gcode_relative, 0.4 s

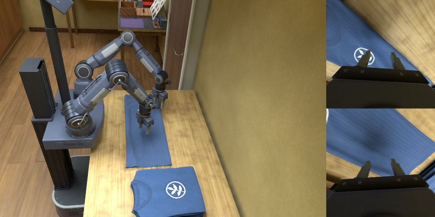R 424 -119 111, 0 0 -100, 59 -80 0, 60. L 541 123 109, 0 0 -100, 60 -80 0, 59. Base. Camera 309 -1176 1206, 15 74 -65, 99 -13 9

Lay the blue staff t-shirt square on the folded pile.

T1 G91 G1 X-37.0 Y57.9 Z-6.9 A0.2 B0.3 C-14.4 S63.5
T2 G91 G1 X-13.5 Y-51.2 Z-8.1 A0.1 B0.2 C-14.4 S63.2
